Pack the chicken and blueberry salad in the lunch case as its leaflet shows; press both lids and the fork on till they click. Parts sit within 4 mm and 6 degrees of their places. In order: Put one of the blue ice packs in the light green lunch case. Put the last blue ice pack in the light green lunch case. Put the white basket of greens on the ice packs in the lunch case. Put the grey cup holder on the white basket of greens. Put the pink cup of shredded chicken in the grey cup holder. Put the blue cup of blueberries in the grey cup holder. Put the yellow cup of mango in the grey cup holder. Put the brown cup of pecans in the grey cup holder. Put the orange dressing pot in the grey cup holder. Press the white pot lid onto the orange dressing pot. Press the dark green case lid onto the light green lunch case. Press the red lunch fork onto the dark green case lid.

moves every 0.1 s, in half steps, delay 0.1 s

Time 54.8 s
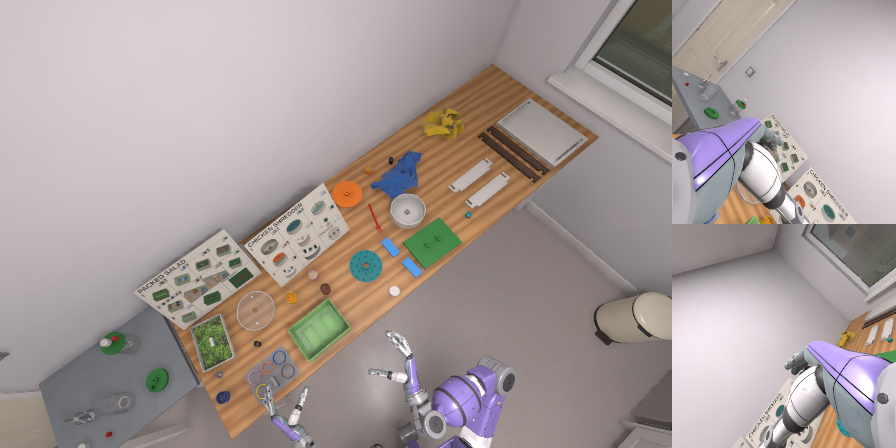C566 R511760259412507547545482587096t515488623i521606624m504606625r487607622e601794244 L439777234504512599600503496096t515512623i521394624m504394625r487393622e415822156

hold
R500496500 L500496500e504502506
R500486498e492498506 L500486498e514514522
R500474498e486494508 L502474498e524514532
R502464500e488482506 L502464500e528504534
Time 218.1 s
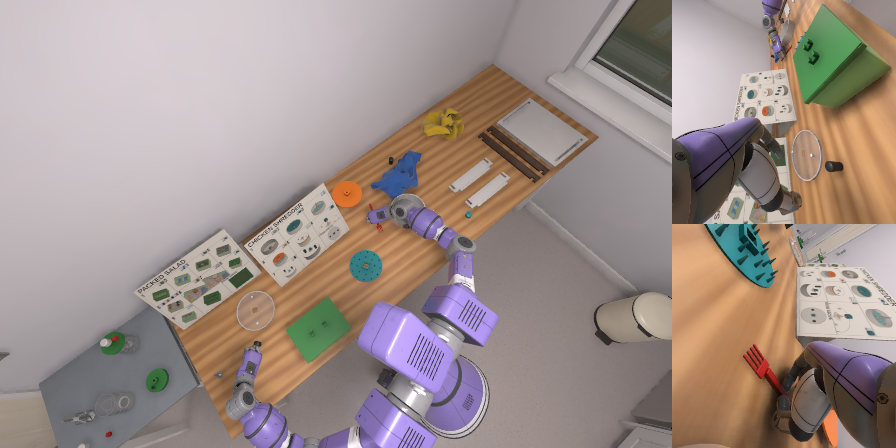C566 R514867417484587547405500469001t518532606i519554607m506543573r490540565e594810353 L390820257447581525457500410035t515487624i515419625m506456574r490460566e454808182

Rt500501499m500500497r500500497
R500498500t500502499i501495498m500500497r500500497
R500486498500498500500t500503498i501495497m500500497r500500497
R498472494500494500500t500502499m500500497r500500497
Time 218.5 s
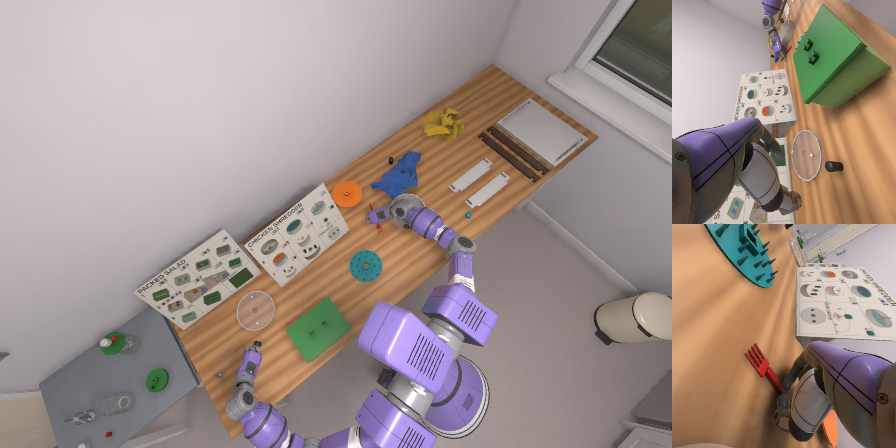C566 R514867417484587547405500468001t518533606i519554608m506543569r490540561e594810353 L390820257447581525457500410035t515487624i515419625m506456574r490460566e454808182

R490456480500486500500t500500499i501496498m500500497r500501497
R482448460500476500500i501496497m500500497
R473444440500468500500m500501498r500502499
R467448426500466500500t500502499
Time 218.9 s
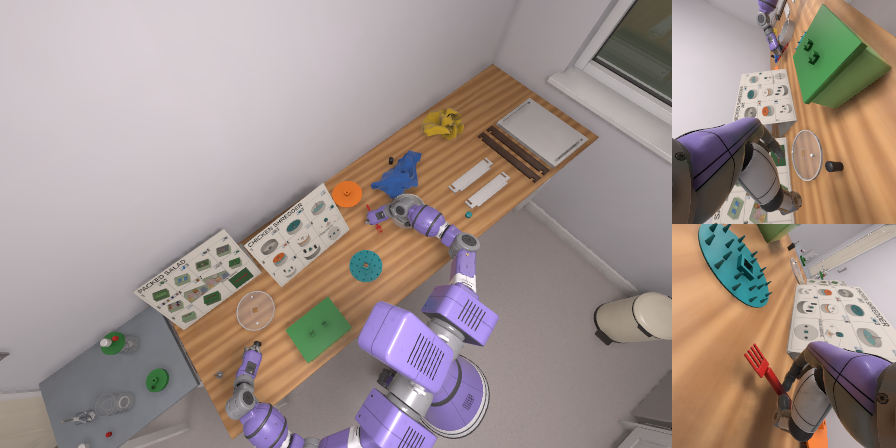C566 R511857411478587545410500456001t518533606i519554608m506544566r490541558e596806354 L390820257447581525457500410035t515487624i515419625m506456574r490460566e454808182

R465452420500464500500t500503498i501496497m500501498r500501499
R463456416498464500500t500504498i501495497
R461460416498464500500i501494496r500501499
R459462414498462502500t500504498i501493496e486496506
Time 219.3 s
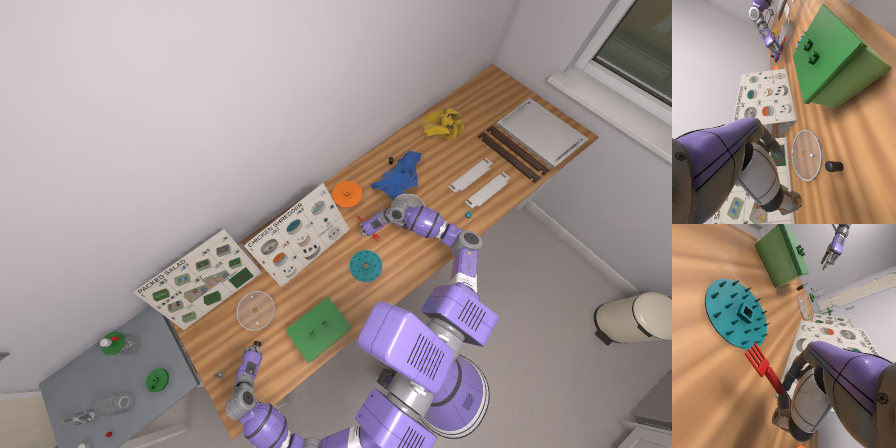C566 R503847393468587538424500435001t518534606i519555608m506545564r490542557e598803355 L390820257447581525457500410035t515487624i515419625m506456574r490460566e454808182

R461466412500462500500t500504497i501492495m500500499
R461468414500464500500r500500499
R459470412498464500500t500503498i501493496
R459470414498464500500t499502498i501494497
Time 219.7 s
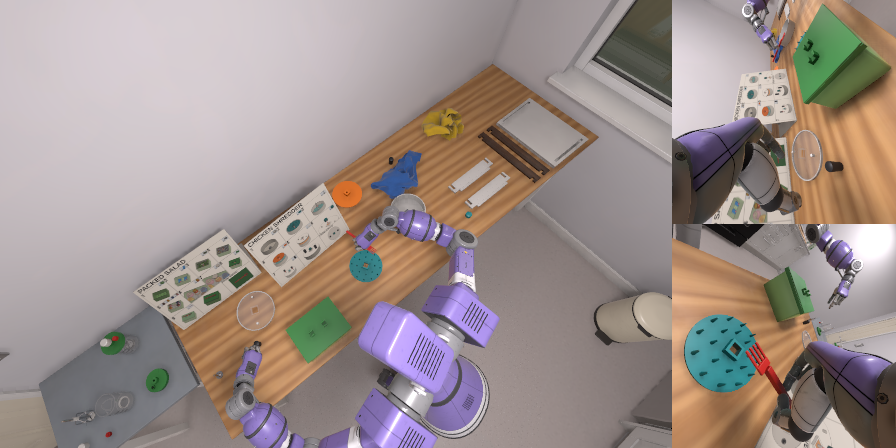C566 R494840374458587528445501417001t518534606i519555608m506545563r490543556e594804357 L390820257447581525457500410035t515487624i515419625m506456574r490460566e454808182

R457472412498464500500t499501498
R459476414498464500500t499501499i501495497
R459478412500464500500t500500499i501496498m500500501r500500501
R457478410500462500500m500500502
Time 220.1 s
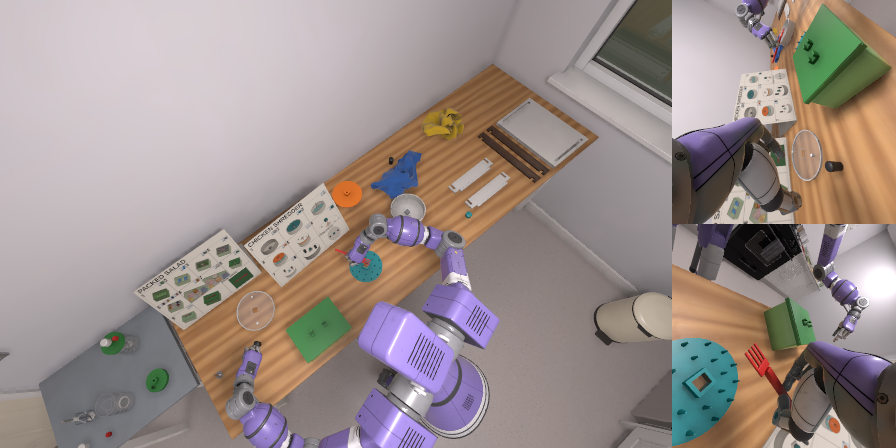C566 R485834355453587515469500405001t518533606i519555608m506545563r490543556e583807357 L390820257447581525457500409035t515487624i515419625m506456574r490460566e454808182

R457482412500464500500r500499502
R457484412498464500500t499501499
R457486410498464500500
R457488410500464500500
